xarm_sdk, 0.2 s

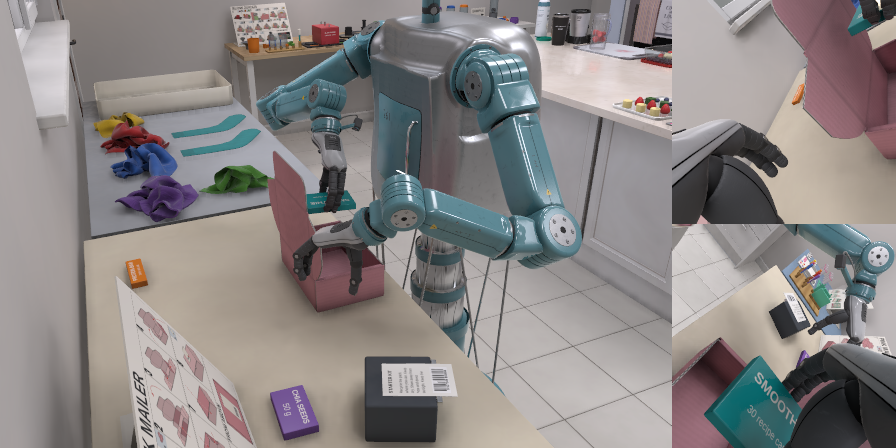R 319 41 199, 23 -4 -97, 14 99 -1, 70, tips 16 5 124, 21 90 126, 4 91 126. L 420 299 162, 13 -12 -98, -69 70 -17, 78, tips 15 -1 125, 21 -94 125, 4 -94 126. Base. Camera 745 1155 718, -33 -83 -44, -92 39 -3
right.set_servo_cartesian([319.1, 41.5, 199.0, -179.4, 13.7, 171.9])
right.set_gripper_position(622)
right.move_thumb(15.8, 5.4, 124.4)
right.move_index(20.8, 90.5, 125.8)
right.move_middle(4.1, 90.9, 125.5)
left.set_servo_cartesian([420.3, 298.8, 162.0, -170.0, 0.3, -135.1])
left.set_gripper_position(690)
left.move_thumb(14.8, -0.6, 124.8)
left.move_index(20.9, -93.6, 125.3)
left.move_middle(3.8, -93.5, 125.5)
base.move(0.0, 0.0, 0.0)

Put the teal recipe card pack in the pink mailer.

right.set_servo_cartesian([319.9, 41.1, 140.0, -179.4, 13.7, 177.4])
right.set_gripper_position(491)
right.move_thumb(16.3, 18.5, 124.2)
right.move_index(20.7, 82.0, 126.1)
right.move_middle(4.1, 85.8, 125.3)
left.set_servo_cartesian([420.1, 298.6, 161.6, -170.0, 0.3, -135.1])
left.move_thumb(14.9, -0.6, 124.8)
left.move_index(20.9, -93.7, 125.2)
left.move_middle(3.9, -93.5, 125.6)
